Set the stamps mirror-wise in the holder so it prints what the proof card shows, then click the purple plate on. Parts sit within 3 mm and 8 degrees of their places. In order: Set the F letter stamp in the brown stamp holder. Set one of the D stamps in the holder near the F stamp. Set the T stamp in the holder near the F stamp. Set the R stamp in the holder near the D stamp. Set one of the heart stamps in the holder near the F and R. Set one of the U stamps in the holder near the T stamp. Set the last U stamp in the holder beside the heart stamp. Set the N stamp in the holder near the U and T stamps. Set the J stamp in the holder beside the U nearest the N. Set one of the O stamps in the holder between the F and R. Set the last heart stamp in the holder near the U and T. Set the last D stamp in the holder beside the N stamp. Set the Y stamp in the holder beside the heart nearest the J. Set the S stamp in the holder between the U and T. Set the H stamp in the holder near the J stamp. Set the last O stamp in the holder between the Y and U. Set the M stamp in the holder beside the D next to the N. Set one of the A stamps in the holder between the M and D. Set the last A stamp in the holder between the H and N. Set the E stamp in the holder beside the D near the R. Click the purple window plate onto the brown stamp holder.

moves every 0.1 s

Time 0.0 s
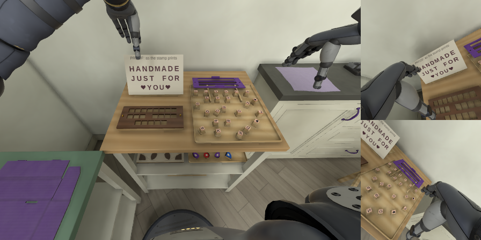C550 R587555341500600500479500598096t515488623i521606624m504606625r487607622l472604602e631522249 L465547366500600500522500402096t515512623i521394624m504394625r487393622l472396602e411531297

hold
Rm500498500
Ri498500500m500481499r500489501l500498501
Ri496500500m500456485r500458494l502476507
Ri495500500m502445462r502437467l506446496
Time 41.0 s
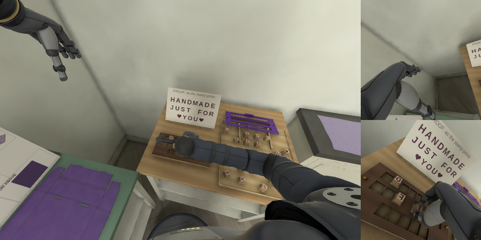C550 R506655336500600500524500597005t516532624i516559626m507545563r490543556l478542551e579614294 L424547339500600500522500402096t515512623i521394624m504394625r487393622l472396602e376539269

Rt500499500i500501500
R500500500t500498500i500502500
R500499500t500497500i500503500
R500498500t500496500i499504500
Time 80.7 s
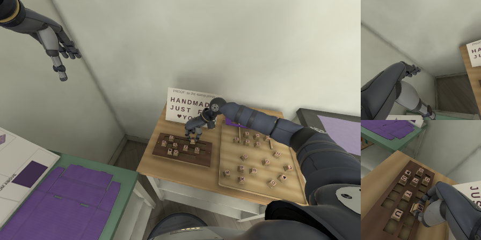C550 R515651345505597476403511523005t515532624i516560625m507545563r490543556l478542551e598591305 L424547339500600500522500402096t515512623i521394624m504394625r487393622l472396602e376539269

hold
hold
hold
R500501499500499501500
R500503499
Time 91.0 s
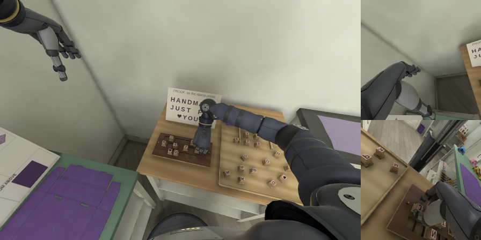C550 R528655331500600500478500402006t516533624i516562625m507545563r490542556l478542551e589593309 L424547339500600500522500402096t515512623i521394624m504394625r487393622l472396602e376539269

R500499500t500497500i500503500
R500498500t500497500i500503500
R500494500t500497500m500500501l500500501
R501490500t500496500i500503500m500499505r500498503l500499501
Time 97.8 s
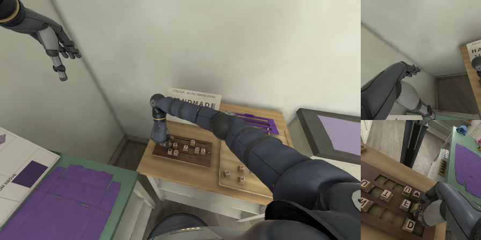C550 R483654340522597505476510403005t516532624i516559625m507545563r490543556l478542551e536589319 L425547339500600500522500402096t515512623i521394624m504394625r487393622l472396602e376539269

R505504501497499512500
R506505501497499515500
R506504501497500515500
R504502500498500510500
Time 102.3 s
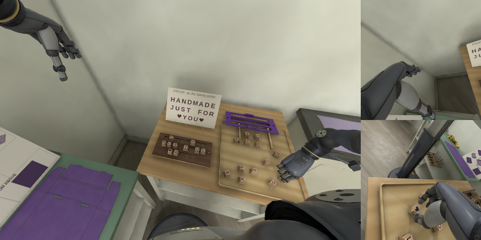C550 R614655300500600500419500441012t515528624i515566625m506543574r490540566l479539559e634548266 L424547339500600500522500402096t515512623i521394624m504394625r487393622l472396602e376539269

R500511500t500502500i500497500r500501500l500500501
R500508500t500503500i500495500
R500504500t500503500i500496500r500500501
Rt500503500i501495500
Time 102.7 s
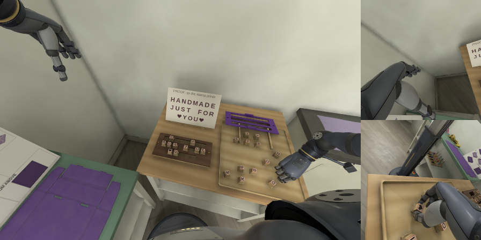C550 R614658300500600500419500441007t515530624i515562626m506543574r490541566l478539560e634551267 L424547339500600500522500402096t515512623i521394624m504394625r487393622l472396602e376539269

Rt500501500i500498499l500500499
R500499500t500506498i501492497m500500499r500500498
R500496500t501513496i502486495m500500497r500500497l501500497
R499491500500499500500t502517494i503484494r500500497
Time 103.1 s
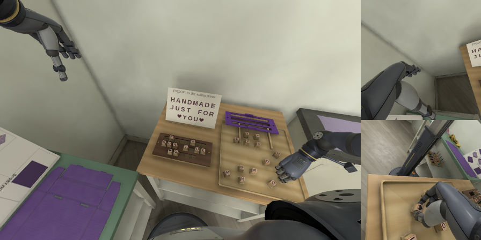C550 R614658300500600500419500441006t515531624i516560625m506543574r490540565l478539559e634550267 L425547339500600500522500402096t515512623i521394624m504394625r487393622l472396602e376539269

R497480501500498500500t502516495m500500497r500500497l501501497
R493471501500495500500m500500497r500500497l501501497
R480470504500487500500m500500497r500500497
R464477508499477500500m500500497r500500497l500500498
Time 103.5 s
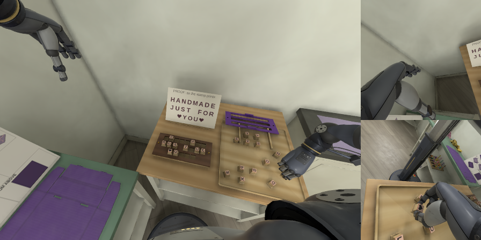C550 R610647301500600500425500433005t515532624i516559625m507544569r490540561l479540555e634544265 L424547339500600500522500402096t515512623i521394624m504394625r487393622l472396602e376539269

R449488513499467501500
R439496516499459500500m500500497r500501497l500500498
R434500517500456499500e482563538
R432500518501455498500t502516495i502485495m500500497l500501498e470563547
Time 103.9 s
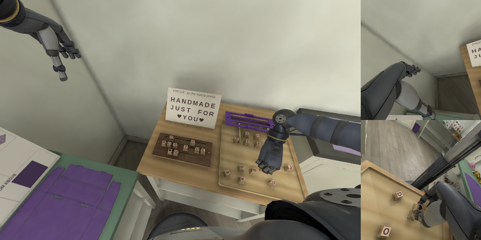C550 R585644306500600499474499404005t515532624i516559625m507544566r491541558l479540553e630565275 L424547339500600500522500402096t515512623i521394624m504394625r487393622l472396602e376539269

R431500518502455497500r499501498
R430500515503455495500e446547558
R429500515505455494500m500501499r499501499l500501499e438526563
R430499515506455495500e432506564
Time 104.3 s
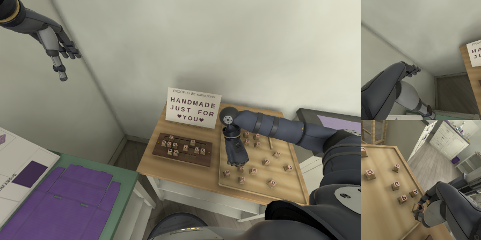C550 R555644314505600506541504409005t515532624i516559625m507544564r490542556l478541551e608584300 L424547339500600500522500402096t515512623i521394624m504394625r487393622l472396602e376539269

R431500515507455496500e428491559
R433500514508456497500e425480552
R439503512508460498500e429474541
R448508511506465500500e437474528
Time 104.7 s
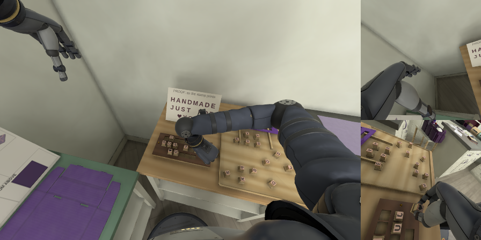C550 R526644320502598520588508453005t515532624i516559625m507545563r490542556l478542551e576577322 L425547339500600500522500402096t515512623i521394624m504394625r487393622l472396602e376539269

R464513508504475501500e454480516
R480516504502485501500e471488508
R492513502e484492504
R498507500e493495502
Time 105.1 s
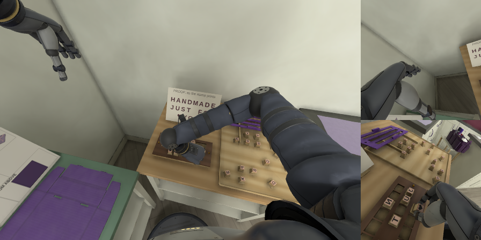C550 R515650323495597524597510478005t515532624i516559625m507545563r490542556l478542551e561571327 L425547339500600500522500402096t515512623i521394624m504394625r487393622l472396602e376539269

R500503500500500500500
hold
hold
hold
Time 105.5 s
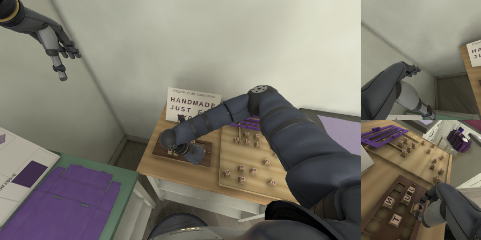C550 R515651323495597524597510478005t515532624i516559625m507545563r490542556l478542551e561570328 L425547339500600500522500402096t515512623i521394624m504394625r487393622l472396602e376539269

R502501498500501500500
R502503498
R501505499500501501500
R500505499
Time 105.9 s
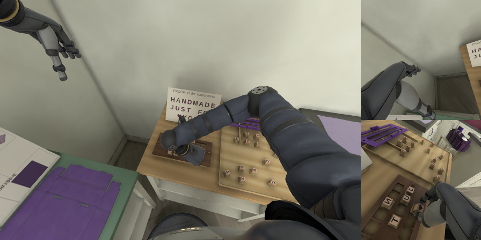C550 R515652323495597524597511477005t515532624i516559625m507545563r490542556l478542551e561571327 L424547339500600500522500402096t515512623i521394624m504394625r487393622l472396602e376539269

R501504498
R501502498
R500502498
R500502500498500499500
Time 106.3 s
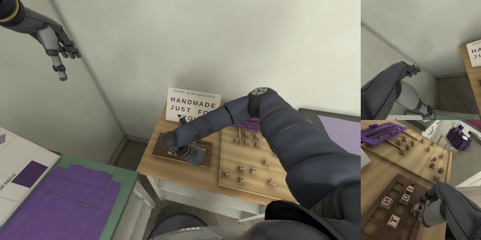C550 R515653322495597524597511476005t515532624i516559625m507545563r490542556l478542551e561572327 L425547339500600500522500402096t515512623i521394624m504394625r487393622l472396602e376539269

R499503502493500498500
R499504504487499498500
R499505505485499498500
R499504505485499497500
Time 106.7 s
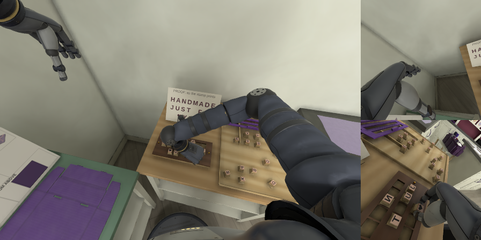C550 R515655323498600508597504476005t516532624i516559625m507545563r490542556l478542551e560573327 L425547339500600500522500402096t515512623i521394624m504394625r487393622l472396602e376539269

R499502503490500498500t503516495r500501500
hold
hold
hold
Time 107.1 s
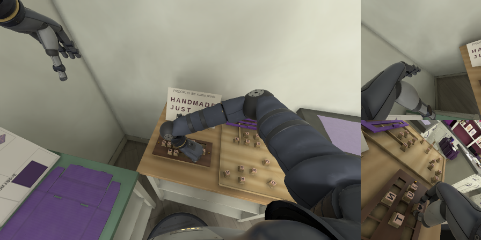C550 R515656324500600499597500476005t516532624i516559625m507545563r490543556l478542551e559573327 L425547339500600500522500402096t515512623i521394624m504394625r487393622l472396602e376539269

hold
hold
R501501501
hold
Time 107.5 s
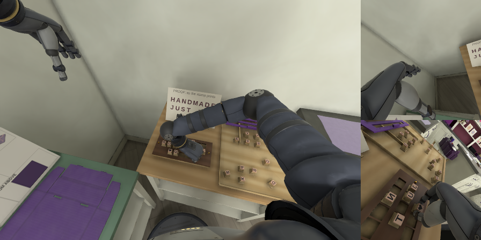C550 R515656324500600500597500476005t516532624i516559625m507545563r490543556l478542551e559573327 L425547339500600500522500402096t515512623i521394624m504394625r487393622l472396602e376539269

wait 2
R500500501t501508498i501492498
Rt499500500i500499500
R500500500t500498500i500501500
Rt500497500i500502500
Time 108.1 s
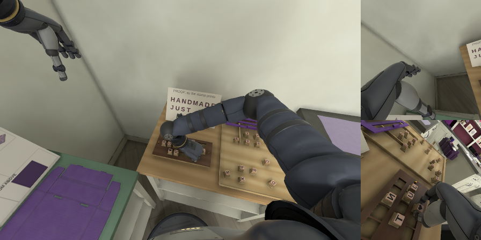C550 R515656324500600500597500476007t516530624i516561626m507545563r490543556l478542551e559573327 L425547339500600500522500402096t515512623i521394624m504394625r487393622l472396602e376539269

R500499500t501497500i500504500
R500498500
R500495500t500499500i500504500m500500502r500499502l500499501e499492502
R501490500t499498500i499504500l500499503e499487503
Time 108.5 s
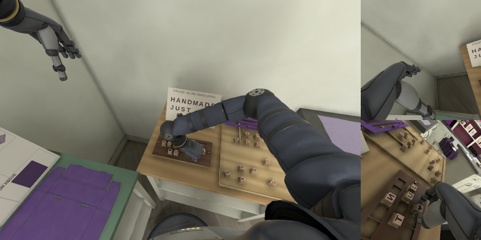C550 R515655324500600500597500476012t517527624i516565626m507545564r490542557l478541551e559572327 L425547339500600500522500402096t515512623i521394624m504394625r487393622l472396602e376539269

R503481499500502500500t499497500i500505500m500499507r500498506e505485503
R508474497500506500500t499497500i500503500m500499504r500499504l501499505e509478504
R521478492500516500500i500502500e521477502
R534487487500527500500m499500505r500500502l500500503
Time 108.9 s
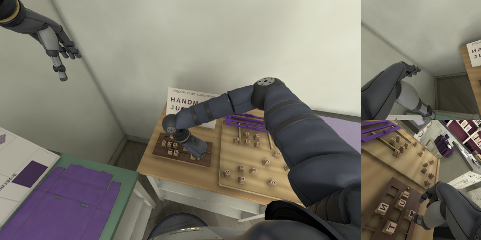C550 R520646322500600500594500465017t516525624i516569626m507544569r490541562l478540556e564563328 L425547339500600500522500402096t515512623i521394624m504394625r487393622l472396602e377539269

R547495483500538500500r500500502l500500502
R556499480499545500500r500500502
R560500478499547500500r500500502
R561500477500548500500r500500502l501500501
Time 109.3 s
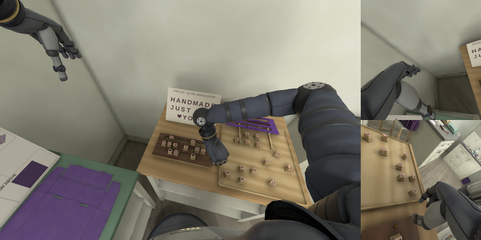C550 R542645314500600500555500416017t515524624i515570626m506543574r490541564l478540558e593563319 L424547339500600500522500402096t515512623i521394624m504394625r487393622l472396602e376539269

R560500477500549500500
R559500478500548500500
R560500478499548500500l500499501
R561501478499548500500
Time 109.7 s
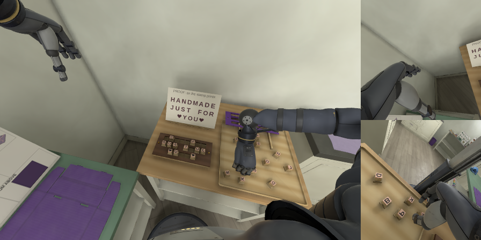C550 R568645305500600500485500401017t515524624i515570626m506543574r490541565l479539559e624559291 L424547339500600500522500402096t515512623i521394624m504394625r487393622l472396602e376539269

R560504478500548500500
R558507478500547500500
R551512481500541500500
R540515485500532500500e507490461
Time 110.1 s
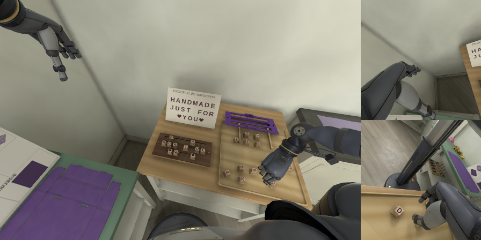C550 R590647297500600500430500429017t515524624i515570626m506543574r490541566l478539560e635551261 L424547339500600500522500402096t515512623i521394624m504394625r487393622l472396602e376539269

R525513491500520499500e503497478 Le500497499
R513508496500510499500
R504503499500504500500
R501501499
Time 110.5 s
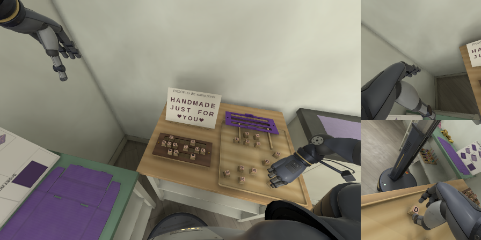C550 R600652293500600500413500450017t515524624i515570626m506543574r490541566l479539560e636550255 L424547339500600500522500402096t515512623i521394624m504394625r487393622l472396602e376538269

hold
hold
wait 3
R499499500
hold
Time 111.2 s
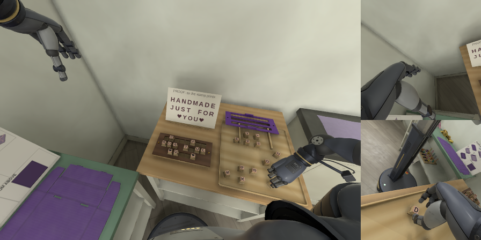C550 R600652293500600500413500450017t515524624i515570626m506543574r490541566l479539560e636550255 L424547339500600500522500402096t515512623i521394624m504394625r487393622l472396602e376538269

hold
hold
R499505500t500501500i500497499
R499509501t500507499i500491498m500500499r500500499l500501499
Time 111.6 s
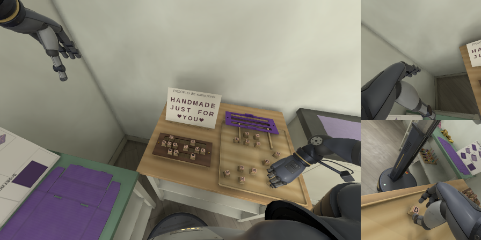C550 R599653293500600500413500450016t516525624i516568625m506543574r490541566l478539560e636551255 L424547339500600500522500402096t515512623i521394624m504394625r487393622l472396602e376538269

R499512501t500502500i500497500m500500501r500500501
R499512501t500506499i500494499m500500499r500500499l501500498
R500510500t500502501i500498501m500500501r500500501l501500501
R500508500
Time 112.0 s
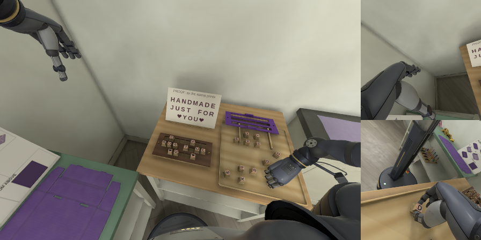C550 R599658294500600500413500450008t516530624i516563625m506543573r490541566l479539559e636552259 L424547339500600500522500402096t515512623i521394624m504394625r487393622l472396602e376538269

Rt500502501i500498501l500500501
R500501500t499505500i500495500
Rt499506500i500494500
Rt500504499i500495499
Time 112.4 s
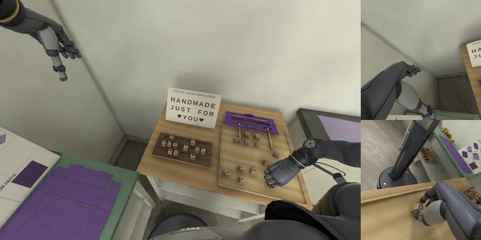C550 R599658294500600500413500450005t515532625i515561626m506543574r490541566l479539560e636552260 L425547339500600500522500402096t515512623i521394624m504394625r487393622l472396602e376538269

R500496500t501510496i502489496m500500498r500500498l500500498
R500491500t502517494i503483493m500500497r500500497
R498480501500499500500t502518493m500500497l501500497
R493471503500498500500t502519494i503483494m500500497r500500497
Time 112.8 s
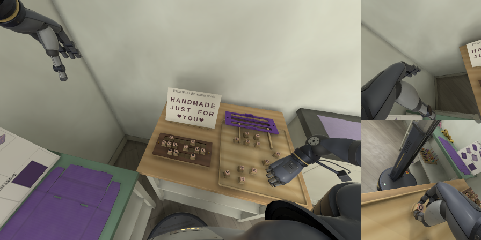C550 R599652294500600500414500449004t515532624i516560625m506543571r490540563l479539557e636551257 L424547339500600500522500402096t515512623i521394624m504394625r487393622l472396602e376538269

R482471510500495500500m500500497r500500497l501501497
R469477517500492500500m500500497
R455487526500489500500m500500497r500500497l500500498
R445495532500486500500t502517494m500500497l500500498
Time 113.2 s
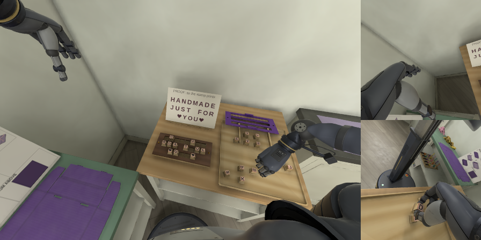C550 R583644303500600500422500438004t515533624i516560626m506544568r490540560l479540554e635552263 L424547339500600500522500402096t515512623i521394624m504394625r487393622l472396602e376538269

R440499535500485500500
R439500535500485500500m500500497r500501497l500501498e473514568
R439500534500484499500
R439499533500484499500
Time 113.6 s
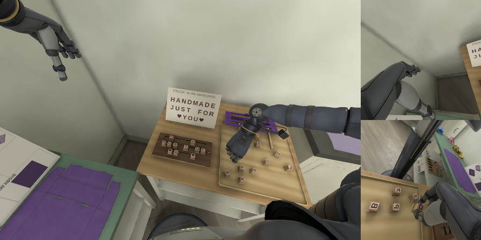C550 R557644318501600500439501421004t515533624i516560626m506544564r490541557l478541552e623558291 L424547339500600500522500402096t515512623i521394624m504394625r487393622l472396602e376538269

R438500533499485497500m500501498r500501499l500501499
R438500534499485494500e439508559
R438500534500484493500e428505555
R438500534501484492500r499501499
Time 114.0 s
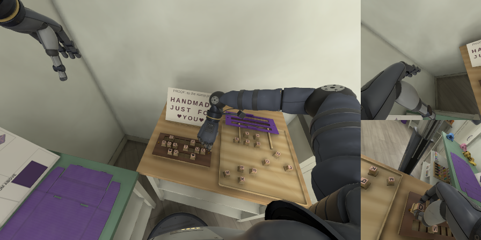C550 R530644332510599499459504409004t515533624i516560626m506545563r490542556l478542551e597562317 L425547339500600500522500402096t515512623i521394624m504394625r487393622l472396602e376538269

R440499532501486492500
R444500528501487492500
R457504521502490493500
R471508514502493494500e451504506
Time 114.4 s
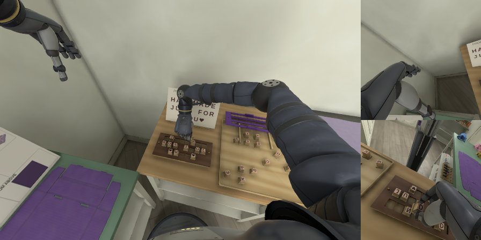C550 R510645343521598503475509404004t515533624i516560626m506545563r490543556l478542551e565566328 L425547339500600500522500402096t515512623i521394624m504394625r487393622l472396602e377538269

R486513508501496496500
R496515503501498498500
R501513500501500499500t503517494i502482493
R501508500
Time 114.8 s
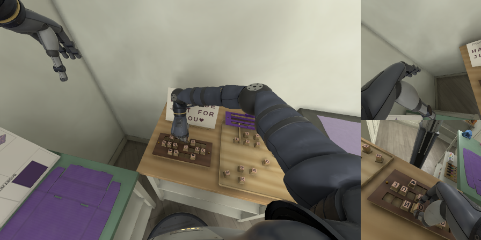C550 R507650345524597505478510403004t516533624i515560626m506545563r490543556l478542551e556569328 L425547339500600500522500402096t515512623i521394624m504394625r487393622l472396602e376539269

hold
hold
hold
R500502499500499500500
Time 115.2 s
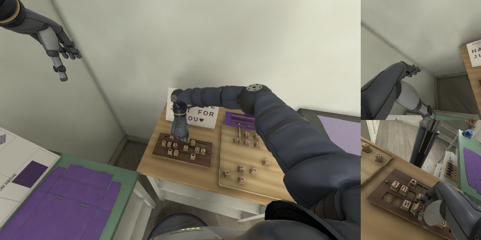C550 R507651345524597505478511403004t516533624i515560626m506545563r490543556l478542551e556570328 L425547339500600500522500402096t515512623i521394624m504394625r487393622l472396602e376539269

R501505499500497500500
R501506499
R500505499
R498504499
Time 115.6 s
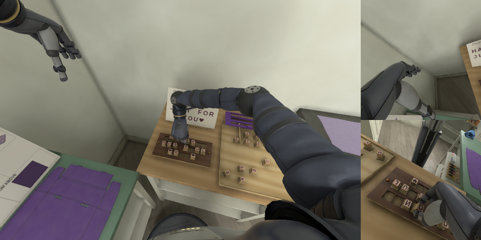C550 R507653344524597505480510403004t516533624i515560626m506545563r490543556l478542551e555571328 L424547339500600500522500402096t515512623i521394624m504394625r487393622l472396602e376539269

R497502499
R498502499500500501500
R500502500500500503500
R503503501499499507500
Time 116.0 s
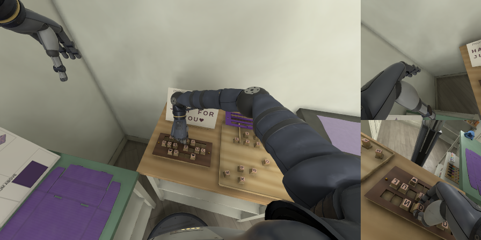C550 R507654344521598505480510402005t516532624i516560625m506545563r490543556l478542551e555572327 L425547339500600500522500402096t515512623i521394624m504394625r487393622l472396602e376539269

R505504501497499512500
R506505501496500515500
R506505501496500515500e520505497
R504503501498500510500
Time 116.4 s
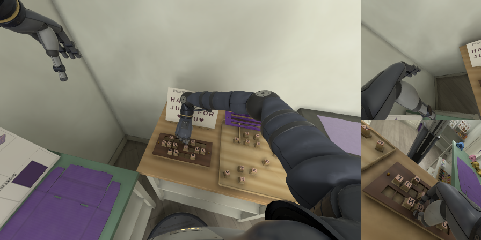C550 R508656345501600500480500402005t516532624i516560625m506545563r490543556l478542551e563574326 L424547339500600500522500402096t515512623i521394624m504394625r487393622l472396602e376538269

hold
hold
hold
hold
hold
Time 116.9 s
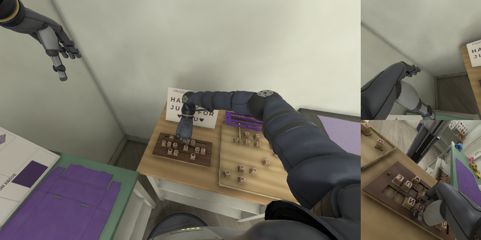C550 R508656345499600500480500402005t516532624i516560625m506545563r490543556l478542551e564574326 L425547339500600500522500402096t515512623i521394624m504394625r487393622l472396602e376538269

hold
Rt501518495
Rt500511497i502490497
Rt500502500i500498500
R501500500t500499500i500501500
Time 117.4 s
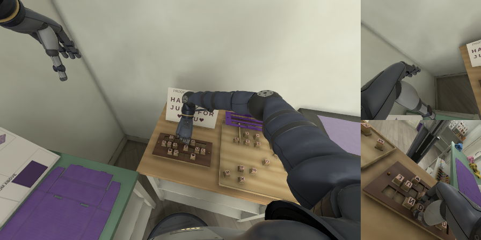C550 R508656345499600500480500402006t516532625i516560626m506545563r490543556l478542551e564574326 L425547339500600500522500402096t515512623i521394624m504394625r487393622l472396602e376538269

Rt500498500i499503500
Rt501497499i500503499
R500500500t500496500i499505500m500500502r500499501l500499501
R500498500t500497500i500506500r501497503l500500503
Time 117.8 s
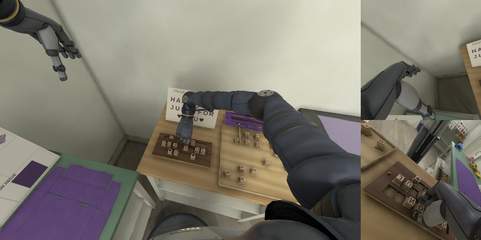C550 R509656345500600500480500402010t516528624i515562625m506545563r490542556l478541551e564574326 L424547339500600500522500402096t515512623i521394624m504394625r487393622l472396602e376538269

R500494499t499498500i499507500m500499507r500498506l500499503
R501488499t499497500i500509500m500499504r500499505l501497504
R503478500500501500500i500504500m500498505l501498505
R511474501500505500500i500500501m500499504r500500502l500500503
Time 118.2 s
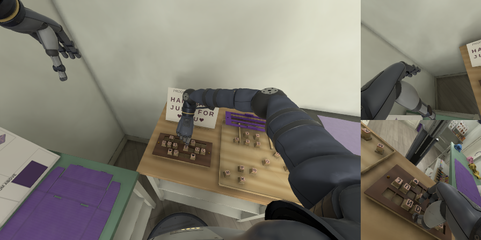C550 R509650345500600500479500402017t515525625i515571625m506543569r490540562l478539556e567571326 L425547339500600500522500402096t515512623i521394624m504394625r487393622l472396602e376538269

R526480503500512500500i500498500m500500505r500500502l500501503
R541489504500518500500m500500502r500500502e546489489
R556496505500524500500m500501502r500500502e555491482
R565499506499529500500r500500502e560493474
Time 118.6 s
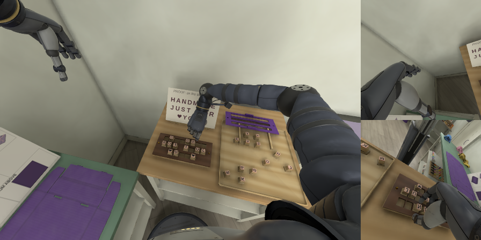C550 R522645346500600501460501408017t515524625i515570625m506543573r490540564l478540559e586566322 L425547339500600500522500402096t515512623i521394624m504394625r487393622l472396602e376538269

R568501506499531500500l501499501e559495467
R568500506500531500500e553494465
R568500506500530500500e546492464
R567500507500530500500e539493464
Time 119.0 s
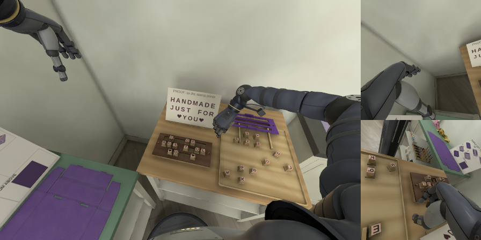C550 R555645349500600500420500440017t515524625i515570625m506543574r490540566l479539560e609564307 L424547339500600500522500402096t515512623i521394624m504394625r487393622l472396602e376539269

R568500507500531500500e534494464
R568502507500531500500e528495467
R567505507500530500500e521496472
R563509506500528500500
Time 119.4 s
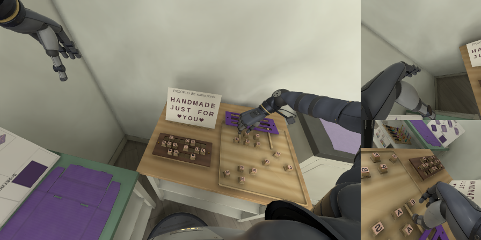C550 R585646353499600500401499483017t515524625i515570625m506543574r490540566l479539560e622561293 L424547339500600500522500402096t515512623i521394624m504394625r487393622l472396602e376538269

R554513505500524500500
R541515504500518499500
R524511503501511499500
R510506501501505500500
